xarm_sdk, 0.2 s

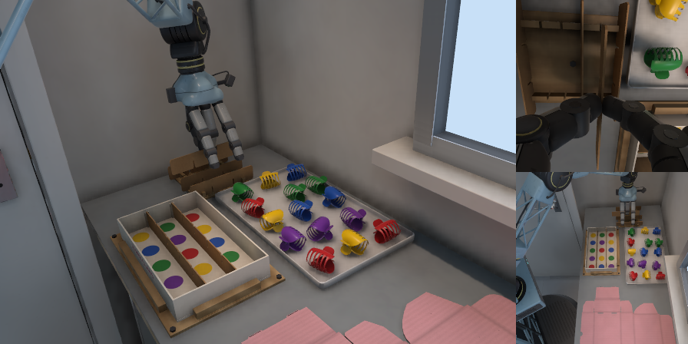R 822 192 112, -5 -8 -100, -49 -87 9, 0, tips 0 -11 175, 30 101 174, 0 7 177, -30 101 173. Base. Camera 47 -392 527, 77 45 -46, 47 -88 -8
arm.set_servo_cartesian([821.8, 192.3, 111.8, 174.6, 0.2, -29.6])
arm.set_gripper_position(0)
arm.move_thumb(0.0, -11.2, 174.8)
arm.move_index(30.3, 101.0, 173.6)
arm.move_middle(0.0, 7.4, 176.5)
arm.move_ring(-30.3, 101.1, 173.5)
base.move(0.0, 0.0, 0.0)

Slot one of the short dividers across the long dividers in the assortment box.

arm.set_servo_cartesian([764.0, 153.7, 112.6, 174.0, 0.5, -29.6])
arm.move_thumb(0.0, 10.3, 164.2)
arm.move_index(30.3, 96.5, 175.1)
arm.move_middle(0.0, -24.6, 157.7)
arm.move_ring(-30.3, 95.6, 176.0)
base.move(0.1, 0.0, 0.0)
